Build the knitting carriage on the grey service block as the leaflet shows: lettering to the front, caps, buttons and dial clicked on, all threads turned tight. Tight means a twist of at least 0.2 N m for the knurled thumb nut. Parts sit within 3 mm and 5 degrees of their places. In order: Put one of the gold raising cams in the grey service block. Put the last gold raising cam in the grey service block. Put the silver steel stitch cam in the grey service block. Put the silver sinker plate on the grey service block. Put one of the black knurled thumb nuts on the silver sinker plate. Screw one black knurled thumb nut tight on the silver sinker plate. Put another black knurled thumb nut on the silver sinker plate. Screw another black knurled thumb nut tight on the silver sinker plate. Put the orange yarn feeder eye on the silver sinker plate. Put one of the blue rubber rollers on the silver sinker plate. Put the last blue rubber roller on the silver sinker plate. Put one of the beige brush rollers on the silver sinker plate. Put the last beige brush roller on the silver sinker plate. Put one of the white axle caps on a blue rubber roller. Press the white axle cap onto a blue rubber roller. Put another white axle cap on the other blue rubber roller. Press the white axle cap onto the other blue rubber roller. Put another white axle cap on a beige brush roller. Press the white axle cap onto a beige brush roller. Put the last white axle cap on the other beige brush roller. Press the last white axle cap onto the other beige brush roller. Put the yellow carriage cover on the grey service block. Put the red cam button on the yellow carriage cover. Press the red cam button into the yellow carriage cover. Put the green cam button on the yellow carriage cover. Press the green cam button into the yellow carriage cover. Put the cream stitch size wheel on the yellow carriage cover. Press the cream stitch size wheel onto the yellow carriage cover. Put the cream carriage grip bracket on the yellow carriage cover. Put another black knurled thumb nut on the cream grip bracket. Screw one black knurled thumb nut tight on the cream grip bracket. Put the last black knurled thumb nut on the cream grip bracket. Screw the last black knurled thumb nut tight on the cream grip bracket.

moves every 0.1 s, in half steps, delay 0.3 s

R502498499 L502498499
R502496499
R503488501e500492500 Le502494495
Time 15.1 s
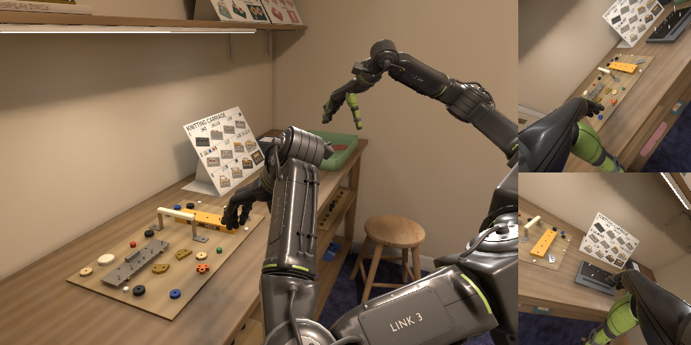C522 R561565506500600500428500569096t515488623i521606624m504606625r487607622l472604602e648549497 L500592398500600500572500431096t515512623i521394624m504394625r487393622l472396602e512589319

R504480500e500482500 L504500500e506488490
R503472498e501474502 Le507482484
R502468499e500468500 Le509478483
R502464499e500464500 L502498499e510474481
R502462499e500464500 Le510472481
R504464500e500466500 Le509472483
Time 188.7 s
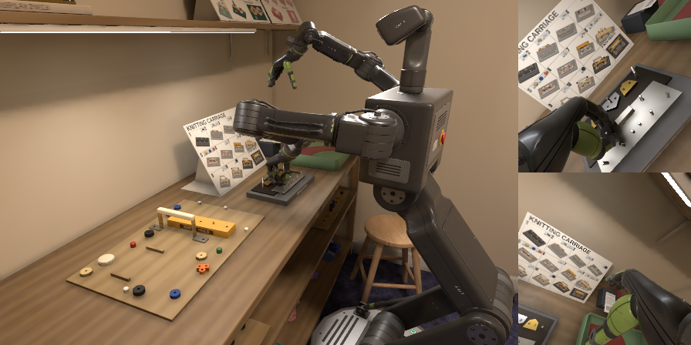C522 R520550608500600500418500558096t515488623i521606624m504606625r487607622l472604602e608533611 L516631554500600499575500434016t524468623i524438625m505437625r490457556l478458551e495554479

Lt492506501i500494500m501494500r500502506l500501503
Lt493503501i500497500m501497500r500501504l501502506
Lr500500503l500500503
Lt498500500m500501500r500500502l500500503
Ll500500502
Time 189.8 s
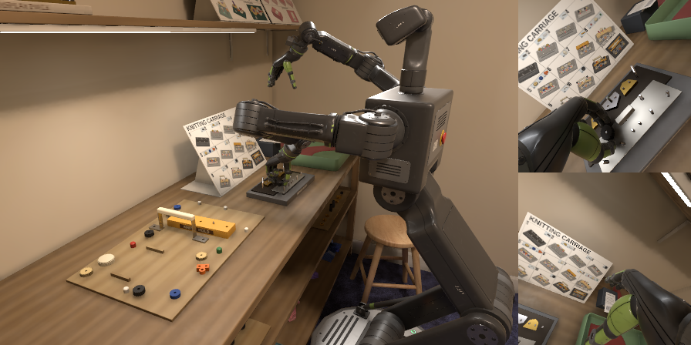C522 R520550608500600500418500558096t515488623i521606624m504606625r487607622l472604602e608533611 L516631554500600499575500434031t515476624i524430625m506430625r490459564l478460558e494554478

L500498500500420500500r500501501e528522558
L501502497498422501500
L500496500499430503500
L503502496500458500500
L501500497500486500500
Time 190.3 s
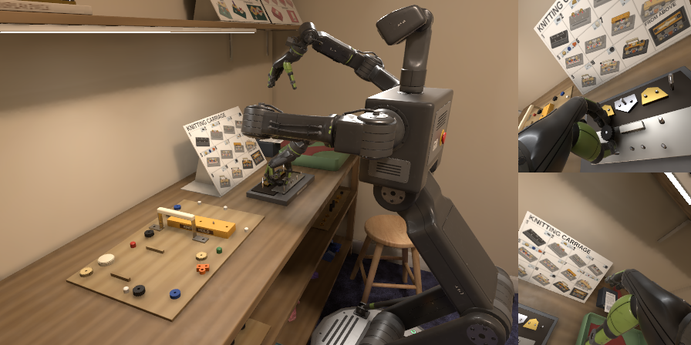C522 R520550608500600500418501558096t515488623i521606624m504606625r487607622l472604602e608533611 L516631554500600500599500489031t515476624i524430625m506430625r490460566l479461560e499559489

hold
L501498497500500500500
hold
hold
hold
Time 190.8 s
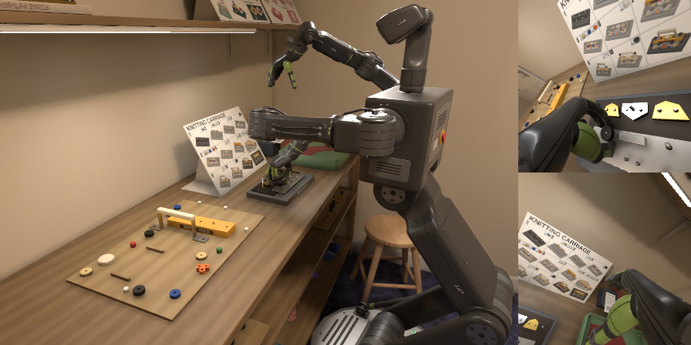C522 R520550608500600500418500558096t515488623i521606624m504606625r487607622l472604602e608533611 L516631554500600500599500515031t515476624i524430625m506430625r490460566l478461560e503563495

Lt500495500i500504500m500505500
Li500509500
Li500506500m500505500
Lt499500500i500504500m500505500
Lt500494498m500503499
Lt501479493i498508497m500508496r500499498l500499498
Lt502474491i498510496m499510495r500500497l501500497
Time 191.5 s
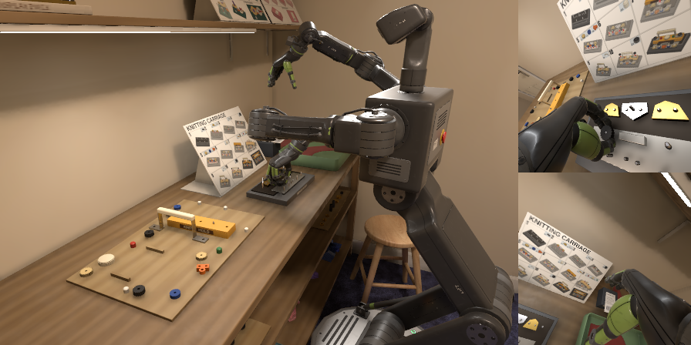C522 R520550608500600500418500558096t515488623i521606624m504606625r487607622l472604602e608533611 L516631554500600500599500515022t515473625i524436625m506436626r490460566l478461560e503563495

Lt502478493i498509497m499509496l501499497
Lt502476492i499510497m499511496r500500497l501499497
Lt503472489i498512496m500513494r500500497
Lt503471489i498513496m500514494l500500498
Lt503468487i498514495m500516493r500500497l500500498
Lt503466484i498516494m499517492l500500498
Lt503464483m499518492r500499497l500499498
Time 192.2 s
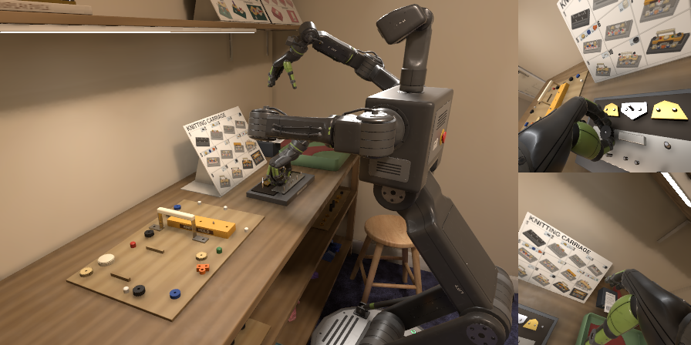C522 R521550608500600500418500558096t515488623i521606624m504606625r487607622l472604602e608533611 L516631554500600500599500515018t516470624i524438625m506436625r490460562l479460555e503563495

L498498497500502500500t503466484i497515494m499517492l500499498
L498498497500516500500t502469486i497514495m500516493r500499498e493486492
L500498496500530500500t502471487i497513495m500515493l500499498
L500498496500536500500t501472489i498512496m500514494r499499499
L498498497500534500500t499474489
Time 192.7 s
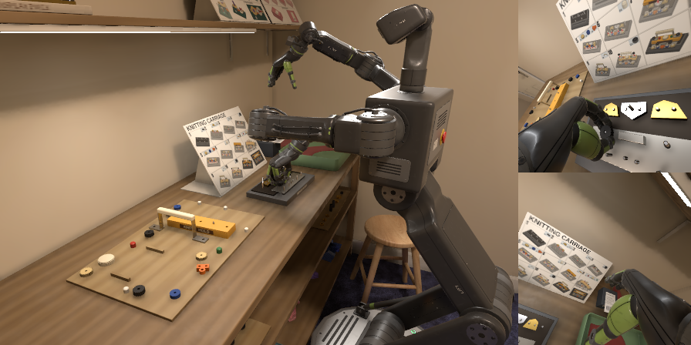C522 R521550608500600500418500558096t515488623i521606624m504606625r487607622l472604602e608533611 L517631554500600500599500512017t516469624i524439625m505436625r490459558l478459552e503563495

L498498497500522500500t497475490m501512495r499499499
Li498512495r500498499
Lt494475490m501510495
Li498512496
L501498497502504499500
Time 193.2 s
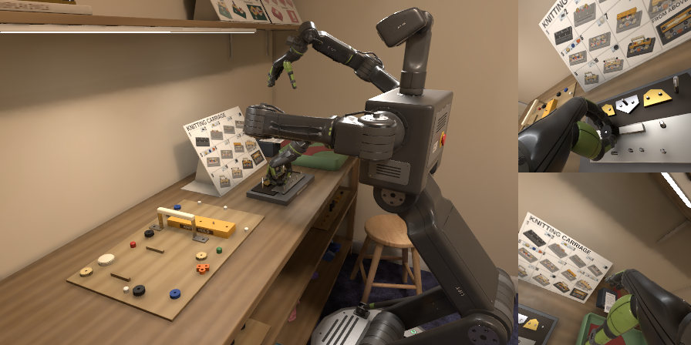C522 R520550608500600500418500558096t515488623i521606624m504606625r487607622l472604602e608534611 L516631554500600499599500487016t521469624i524438625m505438624r490458556l478458551e500559491

L501498497502518499500t493473489m500512495
L499498498501532502500t493473489i498514495
L500498500501538502500
L500498500500536500500t493472488m500511495
L500496500502522499500t492473489
hold
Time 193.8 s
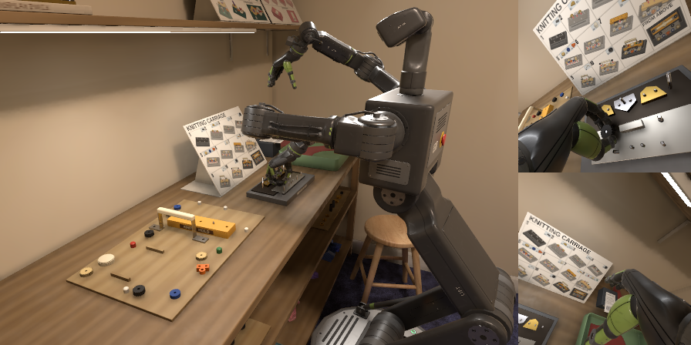C522 R520550608500600500418500558096t515488623i521606624m504606625r487607622l472604602e608534611 L516631553500600500597500476017t520470624i524437625m506438624r490457556l478458550e499559488

L501496502500504500500t490473489i497514495m500509496
hold
hold
L503498501502518499500t489473489
L503498501502534499500e493488479
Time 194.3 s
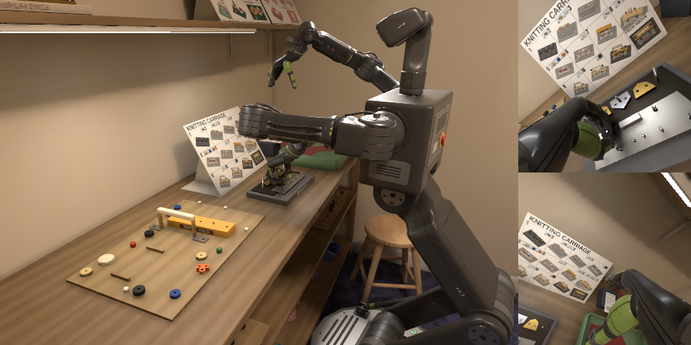C522 R520550608500600500418500558096t515488623i521606624m504606625r487607622l472604602e608534611 L516631553500600499592500461017t520470624i524437625m506439624r490457556l478458550e497558485

L503496501502540499500
L503496501500538500500t488472488i499515495
L503498501501524502500
hold
L498498497500502500500t489473489i498512496m501512495
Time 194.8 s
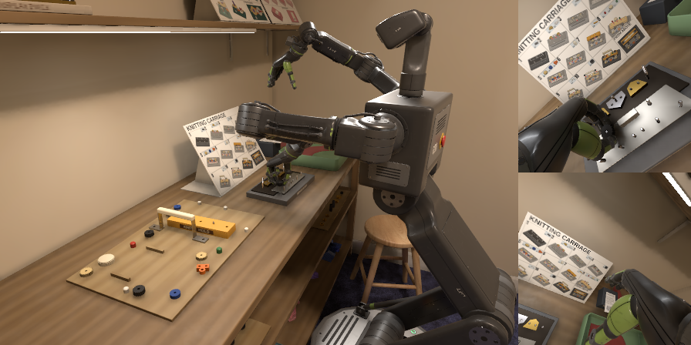C522 R520550607500600500418501558096t515488623i521606624m504606625r487607622l472604602e608535610 L516631553500600500584500445017t520470624i523436625m505439624r490457556l478458550e495556481

hold
Lt495481493i499507497m500510496
L498498497500502500500t497493498i500503499m500503499
Lt500501500i500499500m499499500
Lt499503500i500497500m500497500
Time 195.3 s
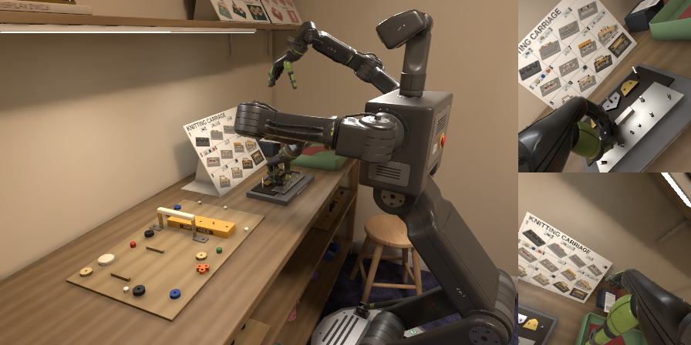C522 R521550608500600500418500558096t515488623i521606624m504606625r487607622l472604602e608534610 L517631554500600500577500437017t517470624i524439625m506436625r490457556l478458550e495556479

Lt499504500i500495500m500495500
Lt497505500i500493500m500494500r500502504l500502504
Lt496505500m501497500r500501503l500501503
Lt497503500i500497501r500502507l501502506
L501494497t499500500r500501504l500501502
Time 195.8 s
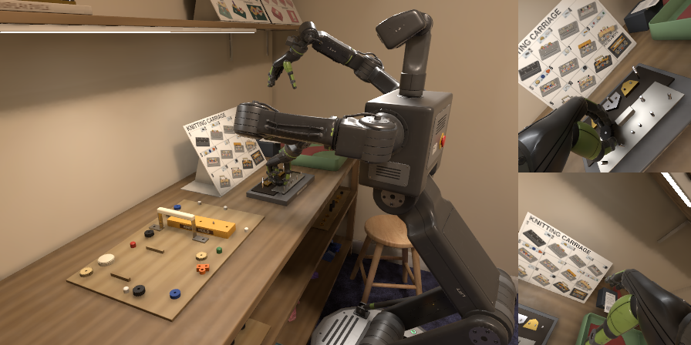C522 R520550608500600500418500558096t515488623i521606624m504606625r487607622l472604602e608534610 L516631554500600500577500436023t519473624i524436624m505433625r490457556l478458550e495556479

L501474497t500499500r500500504l501502503
L501458497r500500502l501501503
L501466497r500500502
Lr500500502
Lr500500502l500500501
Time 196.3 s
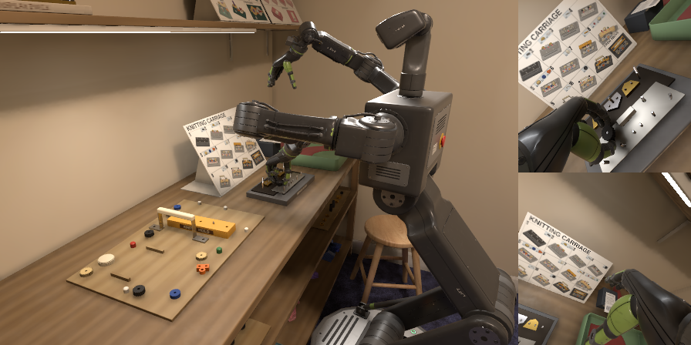C522 R520550608500600500418500558096t515488623i521606624m504606625r487607622l472604602e608534610 L516629554500600500577500436031t515477624i524431626m506430625r490459562l478461556e495554478

Lr500501501
L500494500t500503500i500496500m500497500r500501501
L496472497500498500500
L483450491500496500500
L450460473500488500500e492472457
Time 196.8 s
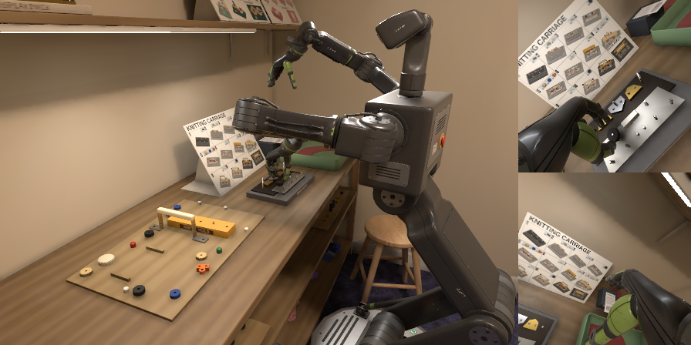C522 R520550608500600500418500558096t515488623i521606624m504606625r487607622l472604602e608534610 L516625554500600500577500436031t515476624i524431626m506430625r490459566l479461559e494552477

L416482455500478500500e486486437
L397496447500474500500e484500431
L394500445500474500500e488504433
L396500446500476500500e492506436
L399498446500474500500e495504441
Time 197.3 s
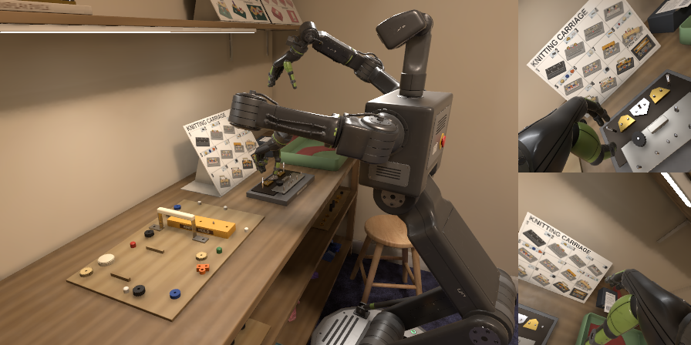C522 R521549608500600500418500558096t515488623i521606624m504606625r487607622l472604602e608535610 L503617547500600500584500446037t515479624i524427626m506427625r490460566l479461559e493547469

L399498446501474502500e497508449
L397498447501474502500e499508457
L397498447500474500500e499510466
L396496448500474500500e501506472
L396498448501476502500e501506477
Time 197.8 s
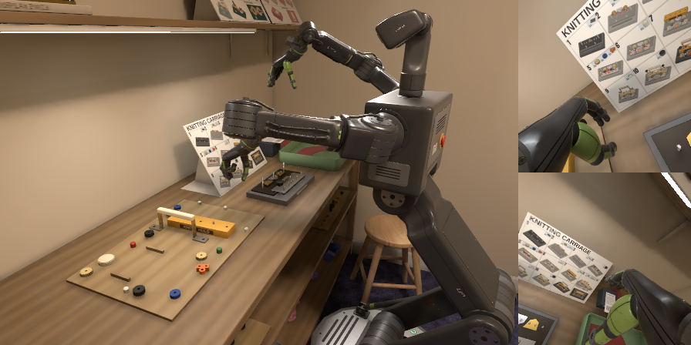C522 R520550607500600500418500558096t515488623i521606624m504606625r487607622l472604602e608534610 L474618533500600501594500467037t515479624i524427626m506427625r490460566l479461559e491549452

L398498449499476503500e500506488
L397498447499474503500
L400498448501474502500
L401500450501474502500
L407506453501476502500
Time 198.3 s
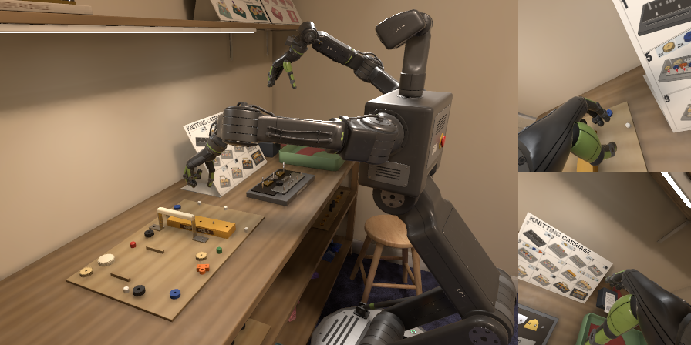C522 R520550607500600500418500558096t515488623i521606624m504606625r487607622l472604602e608534610 L445618520501600501600499490037t515479624i524427626m506427625r490460566l479461559e491550444

L436526467499484503500
L467546482499492503500e496522525
L492556493
L502550499
L504532500500500500500
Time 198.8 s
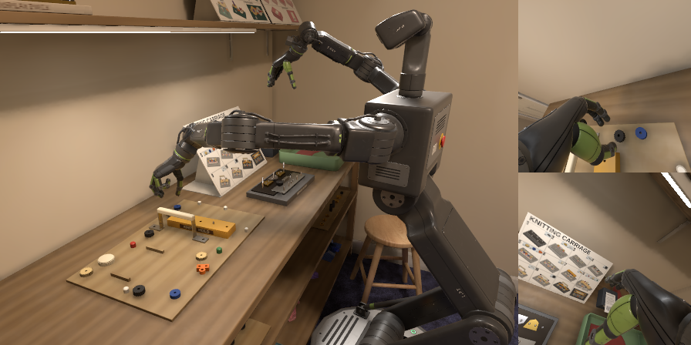C522 R520550607500600500418500558096t515488623i521606624m504606625r487607622l472604602e608534610 L423622508501600501599499510037t515479624i524427626m506427625r490460566l479461559e490556447

L503508501
hold
hold
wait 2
L504496500
hold
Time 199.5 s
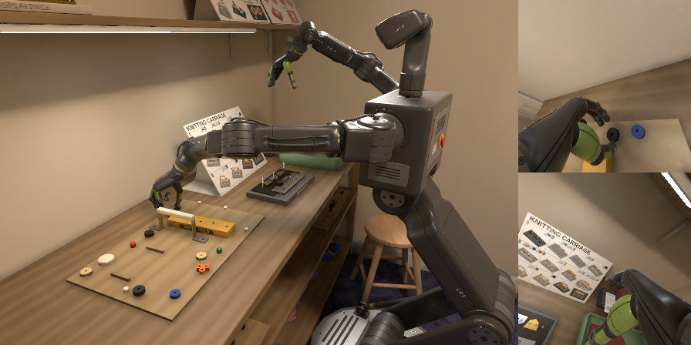C522 R520550607500600500418500558096t515488623i521606624m504606625r487607622l472604602e608534610 L422631508500600501599500511037t515479624i524427626m506427625r490460566l479461559e489560449

hold
L502496499
hold
L502498499
L500508500
L500520500499498503500
L500524500
L503524501
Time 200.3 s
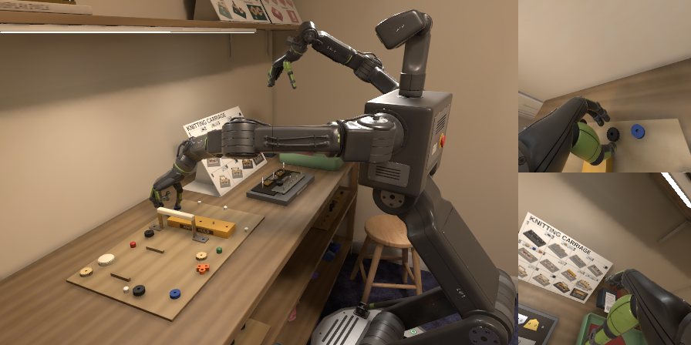C522 R520550607500600500418500558096t515488623i521606624m504606625r487607622l472604602e608534610 L422631508500600501599500511037t515479624i524427626m506427625r490460566l479461559e490560449

L503518501
L502512499
hold
hold
hold
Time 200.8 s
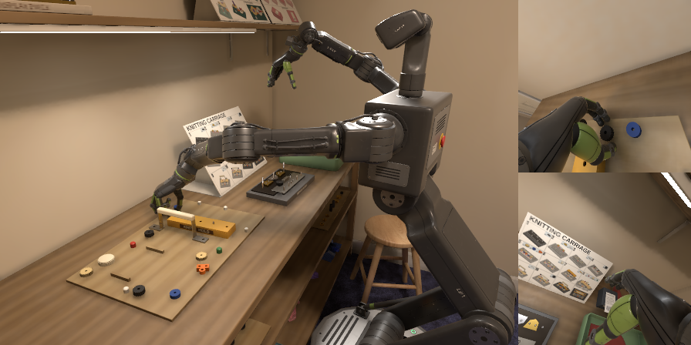C522 R520550607500600500418500558096t515488623i521606624m504606625r487607622l472604602e608534610 L421638508499600501599501512037t515479624i524427626m506427625r490460566l479461559e489564451

L502498499
L502496499
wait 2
Lt500495500i500506500m500504500
hold
Lt500495500i500506500m500504500
Lt500496500i500506500m500504500
Lt500496500i500506500m500504500
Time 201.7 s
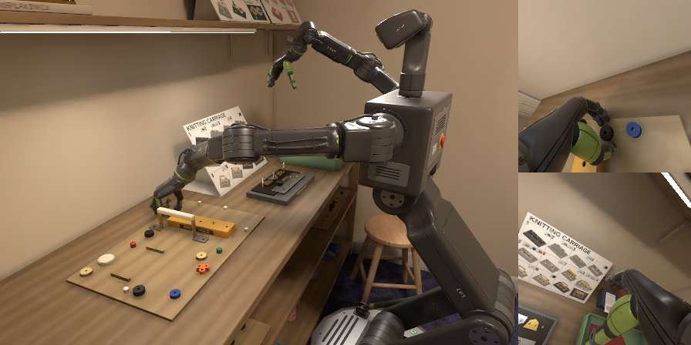C522 R520550607500600500418500558096t515488623i521606624m504606625r487607622l472604602e608534610 L421638508499600501599501512033t515477624i524430626m506429625r490460566l479461559e489564451

Li500506500m500504500
Lt500501500m500504500
Lt500499500i499502499m499500500
Lt500493498i499504498m500501499r500500499l500499500
Lt501486496i499505498m500503498r500500497l501499498
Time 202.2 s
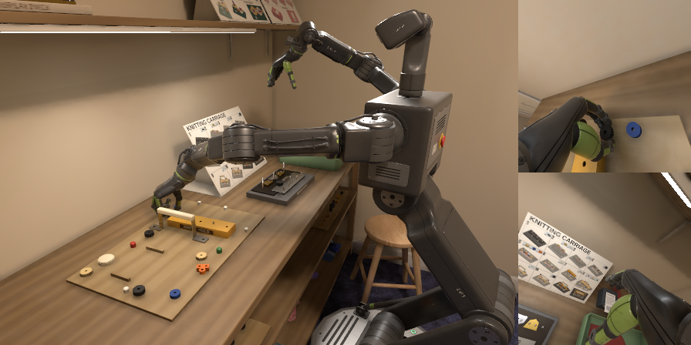C522 R520550607500600500418500558096t515488623i521606624m504606625r487607622l472604602e608534610 L421638508499600501599501512022t515473624i524437626m506434625r490460566l479461559e489564451

Lt501484496i499507498m500506498
Lr500500497l501500497
Lt502487497r500500497
Ll500500498
Lr500500497l500500498
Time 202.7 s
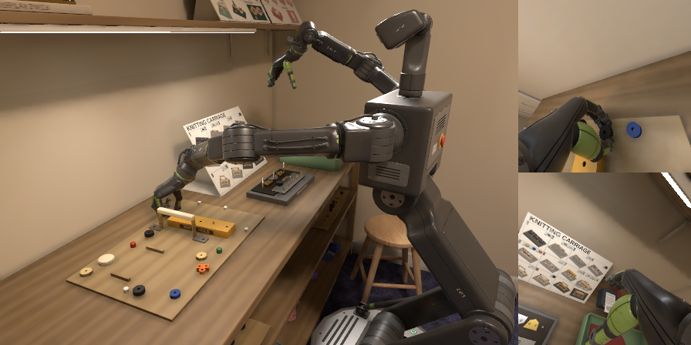C522 R520550607500600500418500558096t515488623i521606624m504606625r487607622l472604602e608534610 L421638508499600501599501512019t515471624i524438625m506435625r490460564l479461558e489564451

hold
Lr500500497l500499498
L502484499
L502458499t501488497r500499498l500499498
L513440507e500468496
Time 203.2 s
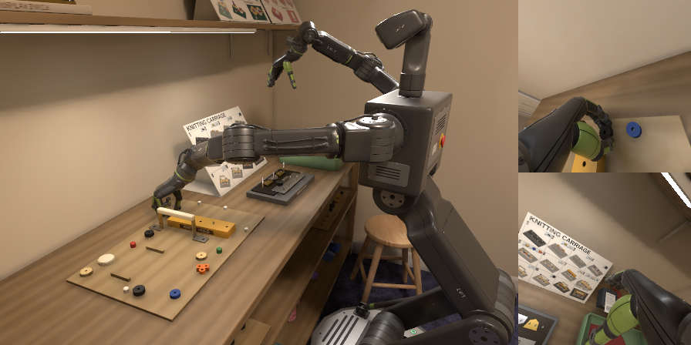C522 R520550607500600500418500558096t515488623i521606624m504606625r487607622l472604602e608534610 L421638508499600501599501512019t516471624i524438625m506435625r490460560l479461554e489564451

L531436519e501462497
L556450535r499499499l500499499e500470504
L584474552500498500500e500482516
L600488564e500484530
L603492566500498500500t500487496r500499499
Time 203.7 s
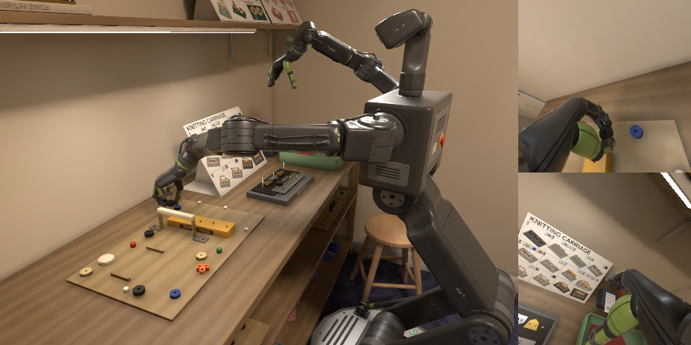C522 R520549607500600500418500558096t515488623i521606624m504606625r487607622l472604602e608534610 L424627510499600501599501512019t516471624i524438625m506435625r490459558l479459552e490558449

L603494566499496498500
L603492566
L602494564500498500500e507492562
L602494564500498500500e511490569
L602492564500496500500e515494572
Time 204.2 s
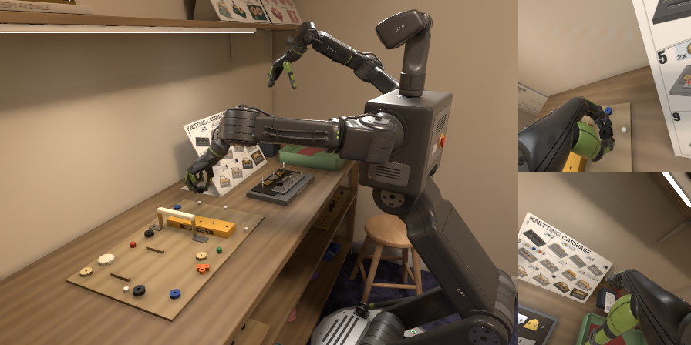C522 R520550607500600500418500558096t515488623i521606624m504606625r487607622l472604602e608534610 L449624526498600501599501514019t515471624i524438625m506435625r490458556l478458551e490554456

L603494566e519502574
L602494564499498498500e524506580
L601494563499498498500e531506584
L602492564502498499500e536502581
L601494563502498499500e542508584
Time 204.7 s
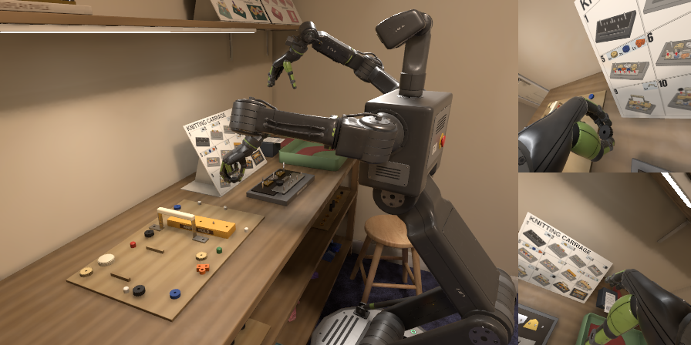C522 R520550607500600500418500558096t515488623i521606624m504606625r487607622l472604602e608534610 L477622544498600501599502516019t515470624i524438625m506435625r490458556l478458551e494552474

L601492563500496500500t501488497m500507497r500499499e551506584
L601494563e555522582
L600494564501498502500e554554573
L600492564e562552571
L582510548502498499500
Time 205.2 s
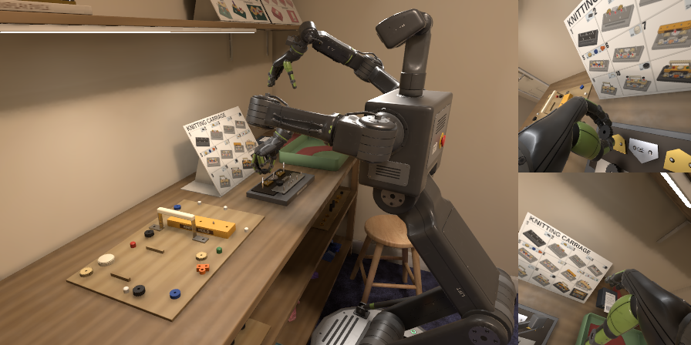C522 R520549608500600500418500558096t515488623i521606624m504606625r487607622l472604602e608534610 L505621561498600501598502519019t515471624i524438625m506435625r490458556l478458551e505553497

L551530529e544544537
L522534511e519544514
L504520500
hold
hold
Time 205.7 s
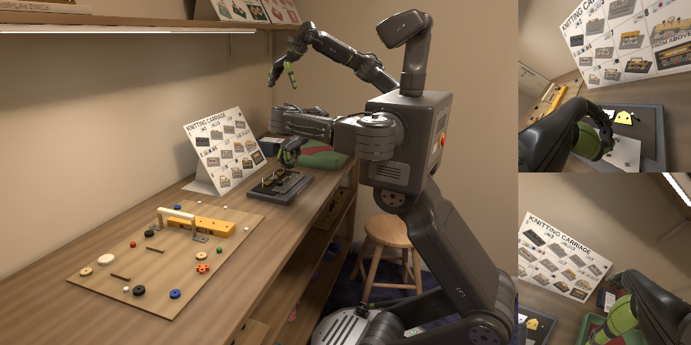C522 R521549608500600500418500558096t515488623i521606624m504606625r487607622l472604602e608534610 L528623576498600501598502521019t515471624i524439625m506436625r490457556l478458551e519565513

hold
L502498499
hold
L500502496
L500506496498500501500
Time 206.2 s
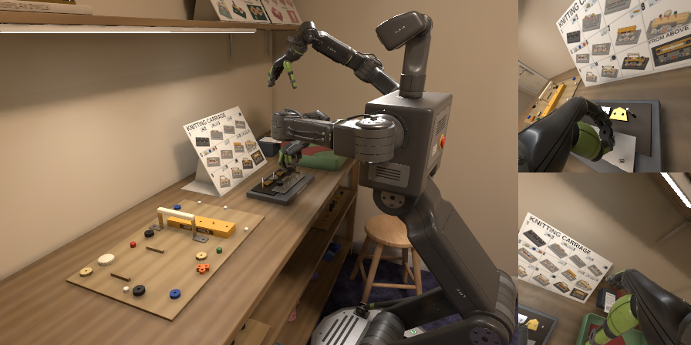C522 R520549608500600500418500558096t515488623i521606624m504606625r487607622l472604602e608535610 L528626576498600501598502521019t515471624i524439625m506436625r490457556l478458551e520568513

L500508496
L500508496
L500508496
L501506497
L501504497
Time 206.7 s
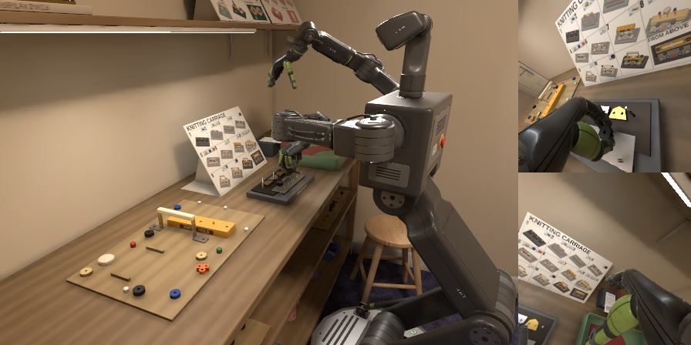C522 R520550608500600500418500558096t515488623i521606624m504606625r487607622l472604602e608535610 L528628576498600500598502521019t515471624i524439625m506436625r490457556l478458551e520569514

L501500497
hold
hold
hold
hold
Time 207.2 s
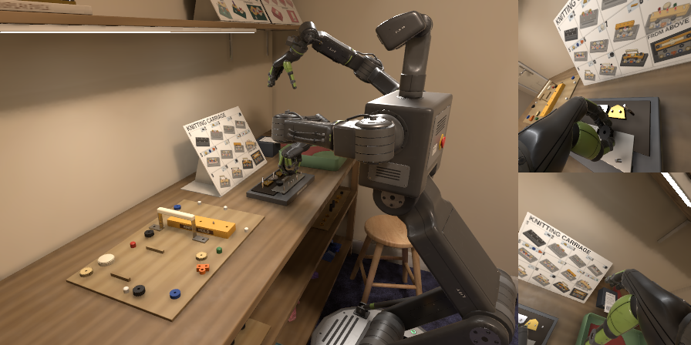C522 R520550608500600500418500558096t515488623i521606624m504606625r487607622l472604602e608535610 L528629576498600501598502521019t515471624i524439625m506436625r490457556l478458551e520570514

L499498494
hold
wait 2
L499502498
L499504498e501512497
L500506496e502518499
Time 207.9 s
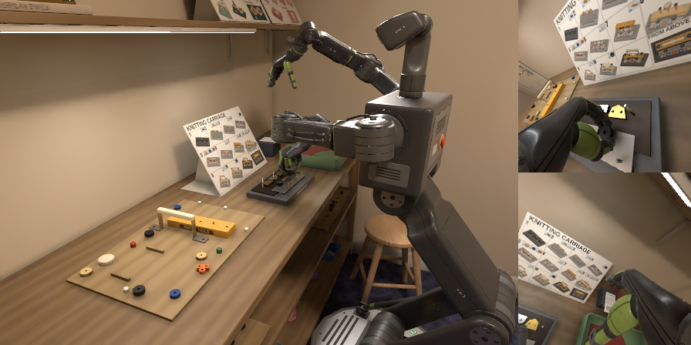C522 R520550608500600500418500558096t515488623i521606624m504606625r487607622l472604602e608535610 L528629576498600501598502521019t516471624i524439625m506436625r490457556l478458551e520570513

L500506496e503522498
Lt501486496i499505499
hold
hold
hold
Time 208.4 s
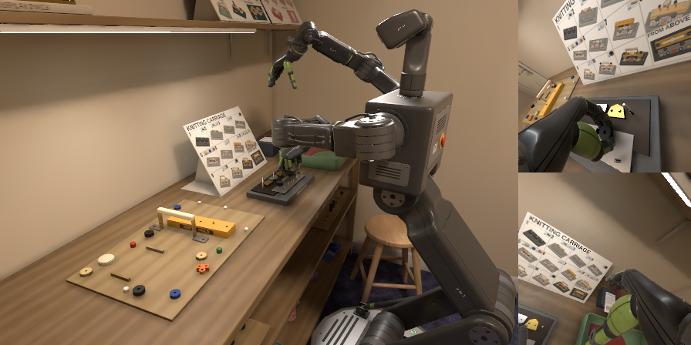C522 R521549608500600500418500558096t515488623i521606624m504606625r487607622l472604602e608534610 L528631576498600501598502521019t516471624i524439625m506436624r490457556l478458551e520573513

L500502496499548498500
L499502494497594495500e436512439
L498500492498610497500e429520423
L498500492499612498500e432500419
L499500494500614500500t497487496i499506498m500504499e440486421
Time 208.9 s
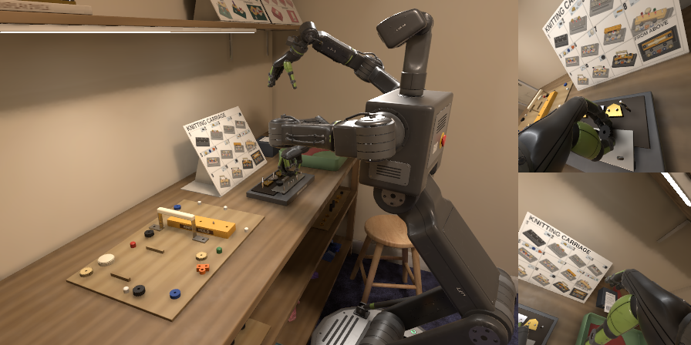C522 R521550608500600500418500558096t515488623i521606624m504606625r487607622l472604602e608534610 L528631576499600500600501497018t517471624i524439626m506436624r490457556l478458551e518573511

L499500494500614500500
L498500492502606499500e457484428
L498500492502600499500e468480442
L496498493503570501500e482482469
L495498496503530501500t496489497i498508498m500507498e492492486
